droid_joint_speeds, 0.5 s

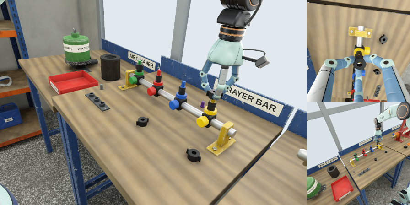R joints 13 36 70 2 66 -167, 579 -128 158, 0 0 -100, -89 45 0, 25, tips 0 -18 145, 19 11 146, -19 11 146. Torso joints 274. Base. Camera 94 -353 395, 62 60 -50, 73 -68 8

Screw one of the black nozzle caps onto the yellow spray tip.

[0.00, 0.03, 0.02, 0.00, -0.05, 0.00, 0.93, 0.000, 0.000, 0.000, 0.000, 0.000, 0.000, 0.000, 0.000, 0.000, 0.000, 0.000, 0.000, 0.000]
